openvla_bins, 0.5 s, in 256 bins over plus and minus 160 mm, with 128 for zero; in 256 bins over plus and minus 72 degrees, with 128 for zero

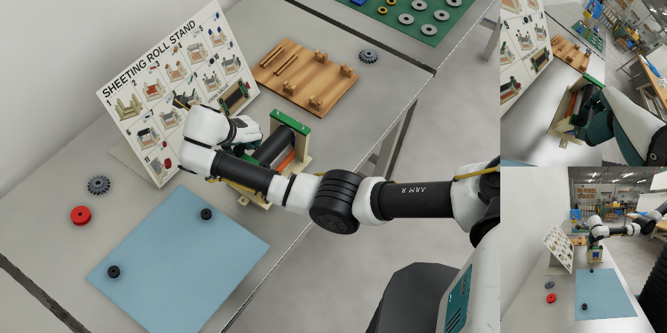R -26 -40 1348, 1 57 82, 71 -58 40, 17, tips 15 25 124, 16 69 125, 7 45 63, -10 42 56, -22 42 51. Base. Camera 1233, 0 -57 -82

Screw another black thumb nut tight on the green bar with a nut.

129 127 128 127 71 45 47 128 128 128 127 127 128 128 128 133 128 127 133 129 126 132 128 128 128
